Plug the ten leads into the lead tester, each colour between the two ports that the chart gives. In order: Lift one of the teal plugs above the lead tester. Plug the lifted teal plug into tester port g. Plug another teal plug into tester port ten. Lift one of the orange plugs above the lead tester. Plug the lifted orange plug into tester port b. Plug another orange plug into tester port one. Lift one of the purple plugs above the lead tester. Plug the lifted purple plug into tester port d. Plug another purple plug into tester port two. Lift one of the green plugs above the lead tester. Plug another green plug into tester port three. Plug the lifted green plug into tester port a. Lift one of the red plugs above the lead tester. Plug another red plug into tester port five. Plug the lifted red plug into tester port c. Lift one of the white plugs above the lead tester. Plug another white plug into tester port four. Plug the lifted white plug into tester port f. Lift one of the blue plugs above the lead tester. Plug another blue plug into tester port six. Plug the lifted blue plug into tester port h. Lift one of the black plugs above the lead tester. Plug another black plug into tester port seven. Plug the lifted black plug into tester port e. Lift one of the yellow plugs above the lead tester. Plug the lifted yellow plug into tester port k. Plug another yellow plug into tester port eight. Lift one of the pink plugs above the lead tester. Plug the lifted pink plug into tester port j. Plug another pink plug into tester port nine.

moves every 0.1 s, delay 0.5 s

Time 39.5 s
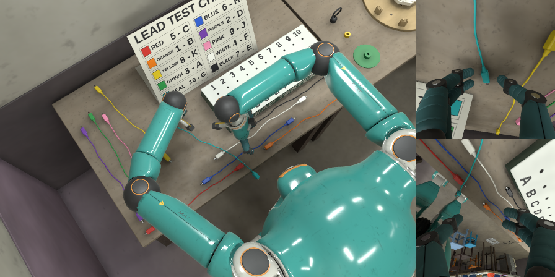C572 R531804355534594501497500600067t500451645i512536638m488534636e576745391 L466828375487598511437500422041t500529645i512472647m488472646e458752297

Rt500506498i500496500
Rt500506500
Rt500504500i500500499
Rt500504499i500499499m500498499
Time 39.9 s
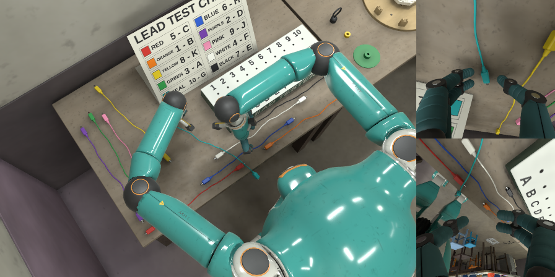C572 R531804355534594501497500600042t500465635i512524631m488524631e576745391 L466828375487598511437500422041t500529645i512472647m488472646e458752297

Rt500503500i500500501m500500499
Rt500502499i500498500m500498499
Rt500504499i500496499m500497499
Rt500501500i500501500m500501500
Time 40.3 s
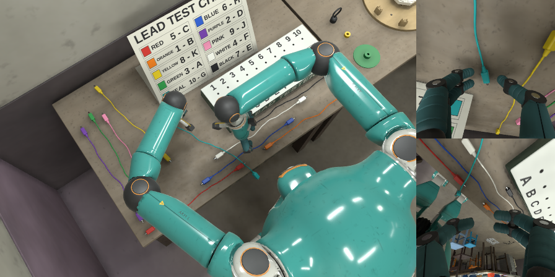C572 R531804355534594501497500600029t500474629i512520631m488520631e576745391 L466828375487598511437500422041t500529645i512472647m488472646e458752297

Rt500500501i500501501m500502501
Ri500502501
Li500501500
L500500500499499499500t500499500i500502500m500501500
L500501500499497499500t500494499i500505499m500504499
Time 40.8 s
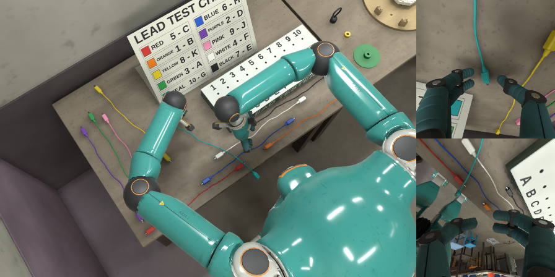C572 R531804355534594501497500600024t500478629i512519630m488519630e576745391 L466828375487598511437500422041t500529645i512472647m488472646e458752297

L499503501498493498500t500496500i500504500m500504500
L498505502497490496500m500502500
L499506502497489495500t500493499i500506499m500506499
L498506502497489495500t500499500i500501500m500501500
L499504502497491496500t500495499i500504499m500504499
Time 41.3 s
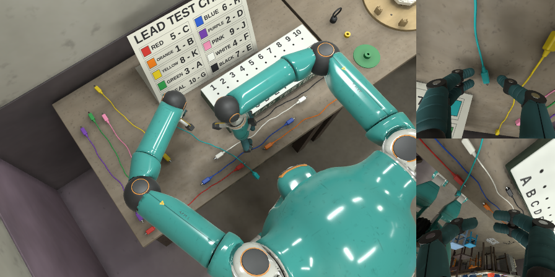C572 R531804355534594501497500600024t500479630i512520631m488520631e576745391 L466828375487599510438500422039t500529645i512473647m488472646e458752298

L499502501498494497500t500499501i500501501m500502501
L500501501t500496500i500503500m500503500
L499501500500499500500t500489496i500509497m500509498
Lt500498500i500502500m500502500
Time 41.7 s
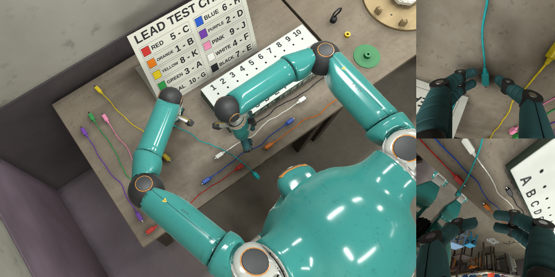C572 R531804355534594501497500600024t500479630i512520631m488520631e576745391 L466830375492600505450500413028t500522644i512478646m488477646e460754300

Lt500504502i500498501m500499501
Lt500507503
hold
L500501500502500499500
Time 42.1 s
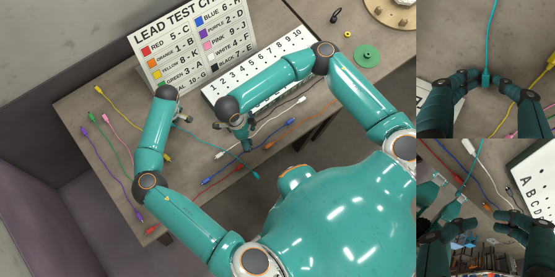C572 R531804355534594501497500600024t500479630i512520631m488520631e576745391 L465831376496600502457500410022t500519645i512481646m488480646e462755302

L500502500504500498500i500498501e495498494
L500503500504500498500
L500505500504501498500
hold
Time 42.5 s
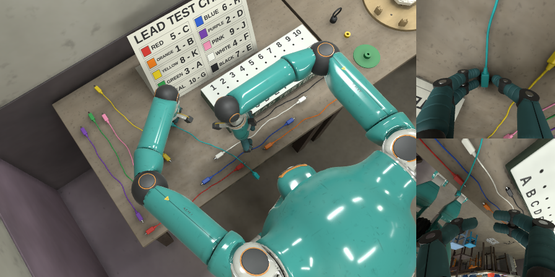C572 R531804355534594501497500600024t500479630i512520631m488520631e576745391 L465831375495600502457500410022t500520645i512482646m488481646e462755302

Lt500498500i500504499m500502500
Lt500496500i500506499m500505500
hold
Li500505500m500505500
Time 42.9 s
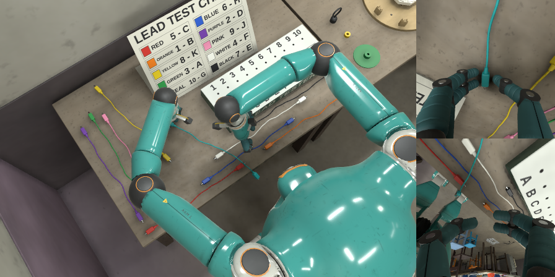C572 R532804355534594501497500600024t500479630i512520631m488520631e577745391 L465831376497600507457505410024t500521645i512480647m488481646e461754300

Lt500496500i500504500m500505500
Li500504500m500505500
Lt500496500i500505500m500505500
Lm500505500
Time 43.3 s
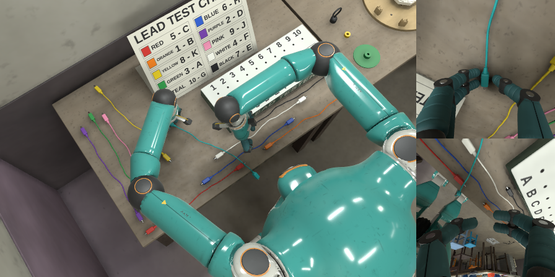C572 R532804355534594501497500600024t500479630i512520631m488520631e576745391 L465831375498600508456506410020t500520645i512483646m488483646e460755299

Lt500501500i500499500m500501500
Lt500495498i500503498m500504498
Lt500489496i500508496m500508496
Lt500483494i500512495m500511495
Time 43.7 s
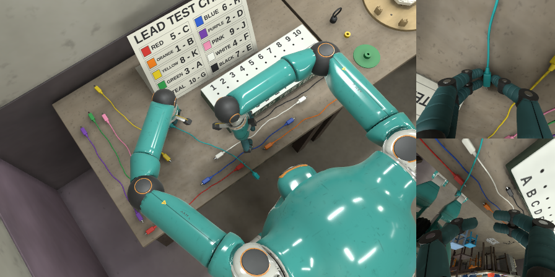C572 R532804355534594501497500600024t500479630i512520631m488520631e576745391 L465831375498600508456506410014t500518645i512488646m488488647e460755299

Li500510496
Lt500486495
Rt500496504i500504504m500504504 Li500510496
Rt500483513i500519513m500519513
Rt500465517i500538517m500538517
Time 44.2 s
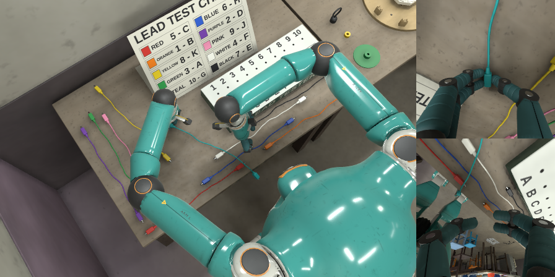C572 R532804355534594501497500600024t500479630i512520631m488520631e576745391 L465831375498600508456506410011t500518645i512490646m488491646e460755299

Rt500456512i500542512m500542512
Rt500467504i500535503m500535503
Rt500482499
Rt500490498i500509498m500509498
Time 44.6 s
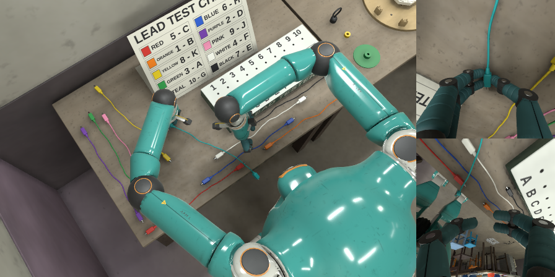C572 R532804355534594501497500600025t500478630i512521632m488521632e576745391 L465831375498600508456506410009t500517644i512490646m488491646e460755299

hold
Rt500497499
R500500501500499500500
R500500502500496500500t500502500i500498500m500498500
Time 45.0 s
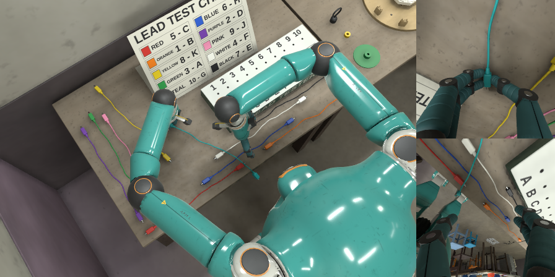C572 R532804355534594501497500600113t500435648i512565649m488565649e576745391 L465831375498600508456506410009t500517644i512490646m488491646e460755299

R501499504499492501500t500503501i500497501m500497501e501489502
R501499505498488502500t500501500i500499500m500499500e502481503
R502498507498485502500t500502501i500499501m500499501e504485503
R503498508498483502500t500509503i500493502m500493502
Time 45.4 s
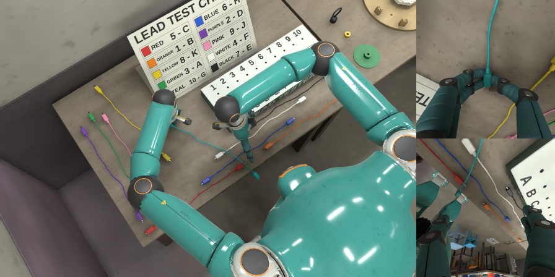C572 R532804355534594501497500600126t500425646i512573647m488573647e576745391 L465831375498600508456506410009t500517644i512490646m488491646e460755299

R503498509498482502500t500504499i500496499m500496499
R502499509498481502500i500498499m500498499
R502498509498481502500t500499498i500500498m500499498
R503498509498481502500t500502499i500497499m500497499
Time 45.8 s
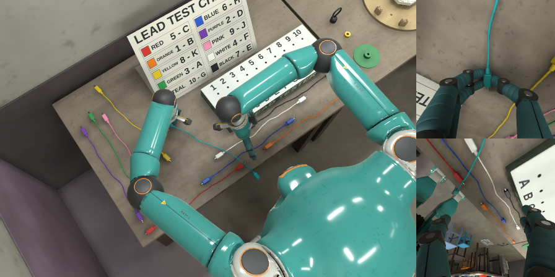C572 R532804356533594503489501599126t500427646i512571647m488571647e577741392 L465831375498600508456506410009t500517644i512490646m488491646e460755299

R503498509498481502500t500504500m500496500
R502498509498482502500t500504500i500495500m500495500
R502498508498482502500t500504500i500495500m500495500
R502498508498481502500i500495500m500495500
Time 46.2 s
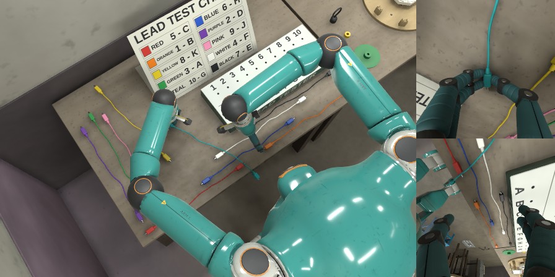C572 R533803360528596509460503592117t500433646i512567647m488567647e580739393 L465831375498600508456506410009t500517644i512490646m488491646e460755299

R503498508498481502500t500502500i500495500m500495500
R503498510498482502500t500502500i500495500m500495500
R502498509498481502500t500503500i500495500m500496500
R502498508498481502500t500504500i500495500m500495500e513495505
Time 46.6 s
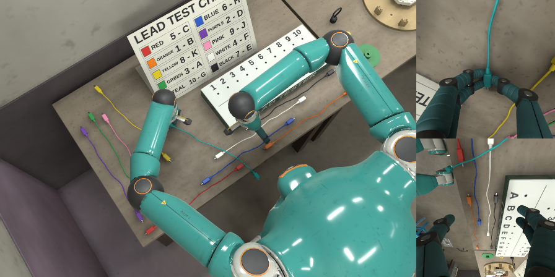C572 R534802364522597513436504577110t500436646i512563647m488563647e584738396 L465831375498600508456506410009t500517644i512490646m488491646e460755299

R503498509498482502500t500504500i500496500e514494504
R502498509498482502500t500506500i500495500m500495500
R502498509499481502500t500504500m500496500
R502499509499481502500t500503500i500495500m500495500
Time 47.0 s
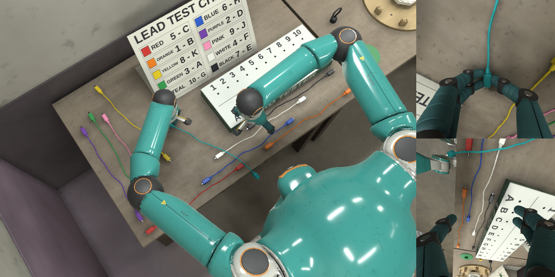C572 R535801367515598515417504555101t500439646i512557647m488557647e589737398 L465831375498600508456506410009t500517644i512490646m488491646e460755299

R501499510500482502500t500503500
R500500510501482502500t500504500i500495500m500495500
R500502510503482503500t500504500
R499502511503482503500t500504500i500496500m500496500
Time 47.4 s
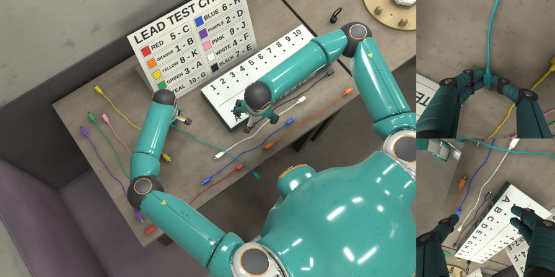C572 R536800371507598516405502530091t500444646i512552646m488552647e596735400 L465831376498600508456506410009t500517644i512490646m488491646e460755299

R499502511504482502500t500504500i500497500m500497500
R499502511504482503500t500504500i500496500m500496500
R499503511505482503500t500504500 L501503500
R499502512505482503500t500504500i500495500m500495500 L501501500
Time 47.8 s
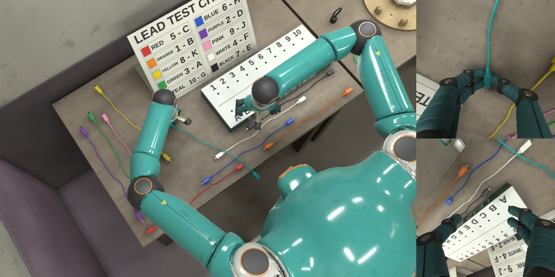C572 R536799374500599516400500505083t500447646i512547646m488548646e601735401 L465831376498600508456506410009t500517644i512490646m488491646e460755299

R498502511505482503500 L502496501
R499502511505482503500t500504500i500495500m500495500 L502490501
R499502511504482503500t500505500i500497500m500497500 L501486500
R499502511504482503500i500496500m500496500e517497501 L501485499
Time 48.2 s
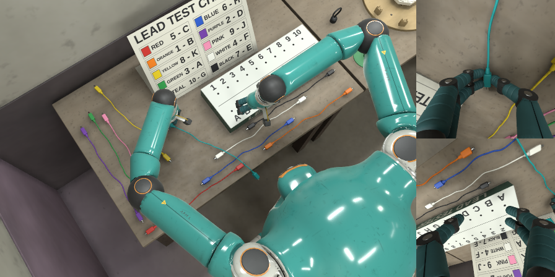C572 R535800379490597521403495474073t500453646i512543646m488543646e607735402 L465831376498600508456506410009t500516644i512490646m488491646e460755299

R499502511505482504500t500505500e517497500 L504485498500501502500
R498502511505482504500t500505500i500496500m500496500 L508486497500502504500
R499502511505482503500t500505500 L510487497500503504500
R500503511505482503500t500502500 L511489496499504504500
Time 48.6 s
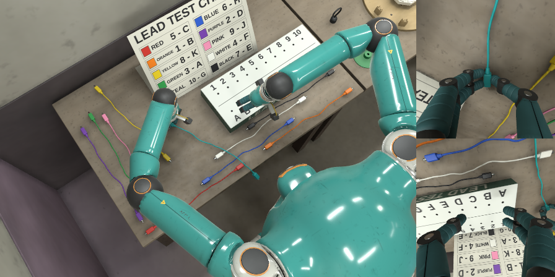C572 R535801384481595524413494452065t500456646i512539646m488539646e613736403 L465830376498600508456507410009t500516645i512490646m488491646e459754299

R499503512505482503500t500509498i500493499m500493499 L510489496499504505500
R499502512504482503500t500505500i500496500m500496500 L510488496500503505500
R499502510504484503500t500505499i500496499m500496499 L509490496500503504500
R500502508503488503500t500500501i500499501m500499501 L507493496500503503500
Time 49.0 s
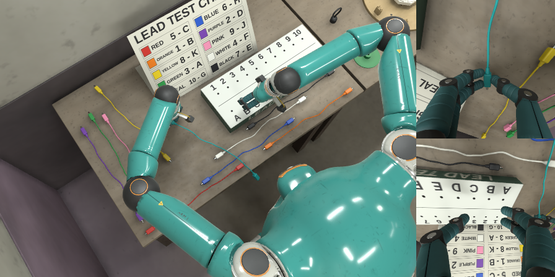C572 R534801389469592523429494429056t500462646i512535646m488535647e621735403 L467824375496600509455506411009t500516645i512490646m488491646e458750298

R500502506502492502500t500502500i500498500m500498500 L504495498
R500501504502495501500t500500501i500500501m500500501 L503497499500501501500
R499501502501497500500
R500500500
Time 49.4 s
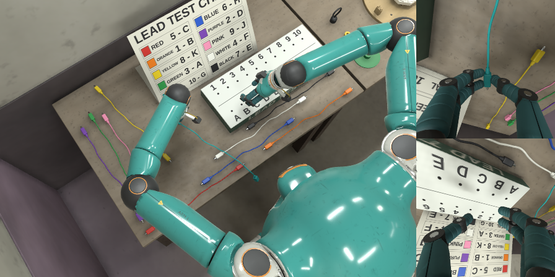C572 R533802394459589520451497413044t500469645i512530646m488530646e628735403 L471818374490599509450502413009t500516645i512490646m488491646e457746298

L500500500
R500500500
hold
L500500499
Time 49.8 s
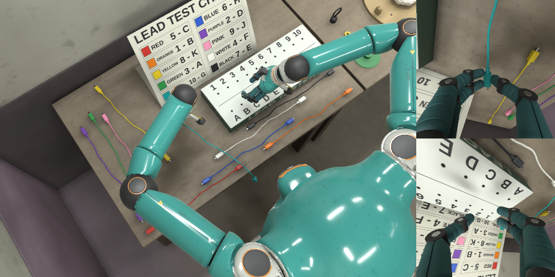C572 R532803397453587516467500406039t500471645i512528646m488528647e631735403 L474815372486599509447500415009t500516645i512490646m488491646e457744298

L502499498500499499500
L505497497501497497500
L510494494502495494500
L514491491502494492500
